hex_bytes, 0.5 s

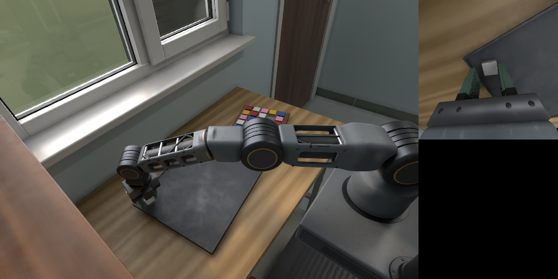R -266 643 456, -10 99 12, 78 0 62, 37. Base. Camera 689, -6 67 74, 100 9 0

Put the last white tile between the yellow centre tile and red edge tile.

8048308BA8008008009A9800800800
